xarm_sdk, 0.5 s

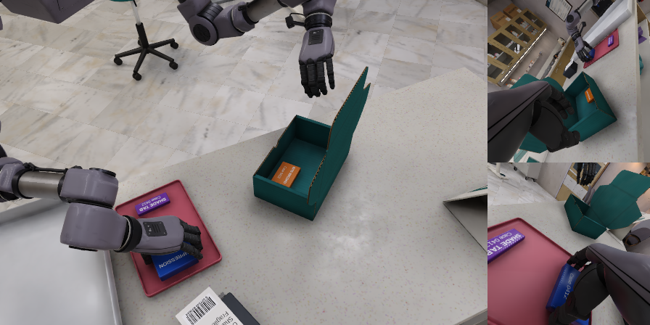R 426 -340 782, 0 1 -100, 59 81 0, 87, tips 15 -4 125, 26 102 125, 5 95 125, -15 95 122, -38 94 107. L 567 136 904, 32 -19 -93, -8 97 -23, 31, tips 15 -24 124, 22 -70 126, 5 -69 126, -13 -70 122, -33 -70 110. Base. Camera 775 -589 1487, -34 56 -75, 89 45 -6
right.set_servo_cartesian([425.8, -340.2, 781.7, 179.8, -0.3, 143.6])
right.set_gripper_position(773)
right.move_thumb(15.5, -3.9, 124.5)
right.move_index(25.6, 102.0, 125.4)
right.move_middle(5.0, 94.8, 125.4)
right.move_ring(-15.1, 95.1, 121.5)
right.move_little(-38.0, 94.0, 106.8)
left.set_servo_cartesian([567.2, 136.3, 903.8, -166.2, 17.3, -171.3])
left.set_gripper_position(272)
left.move_thumb(14.6, -23.8, 124.3)
left.move_index(22.5, -69.5, 125.6)
left.move_middle(5.0, -69.4, 125.5)
left.move_ring(-12.8, -69.9, 121.8)
left.move_little(-32.9, -70.3, 109.7)
base.move(0.0, 0.0, 0.0)

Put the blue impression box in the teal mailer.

right.set_servo_cartesian([426.0, -340.2, 781.9, 179.8, -0.3, 143.6])
right.set_gripper_position(583)
right.move_thumb(15.4, 17.6, 125.5)
right.move_index(25.2, 90.1, 126.7)
right.move_middle(5.0, 90.3, 125.1)
right.move_ring(-15.1, 94.1, 121.6)
right.move_little(-37.7, 91.7, 107.7)
left.set_servo_cartesian([567.3, 136.3, 903.9, -166.2, 17.3, -171.3])
left.set_gripper_position(274)
left.move_thumb(14.6, -23.5, 124.4)
left.move_index(22.8, -69.4, 125.7)
left.move_middle(5.0, -69.4, 125.6)
left.move_ring(-13.3, -70.0, 121.8)
left.move_little(-32.5, -70.6, 109.7)
base.move(0.1, 0.1, 0.0)
